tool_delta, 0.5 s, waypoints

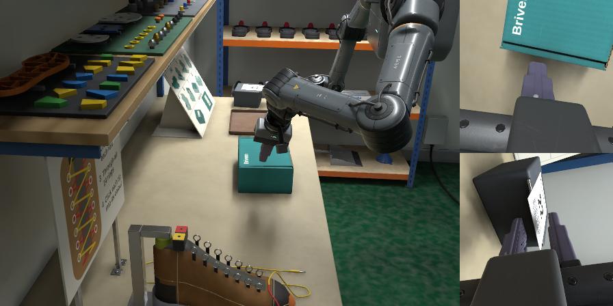R 179 662 2158, -98 14 16, -14 -99 2, 30. L 104 603 1317, -19 89 40, 98 20 2, 0. Base. Camera 739, 1 41 91, 100 -1 0

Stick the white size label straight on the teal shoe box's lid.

R500499499500500500470 L500500499500500500501 B500500500
